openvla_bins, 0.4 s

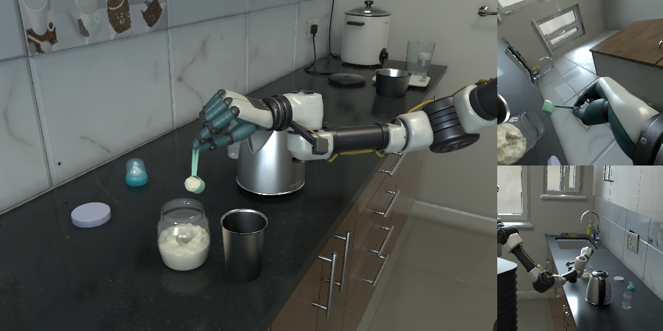R -82 -36 761, -82 56 -5, -29 -50 -82, 0, tips 18 42 123, 19 53 125, 7 45 63, -10 43 56, -22 41 51. Camera 488, 1 -91 -42

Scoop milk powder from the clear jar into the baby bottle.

130 96 126 94 130 96 0 128 128 128 128 128 128 128 128 128 128 128 128 128 128 128
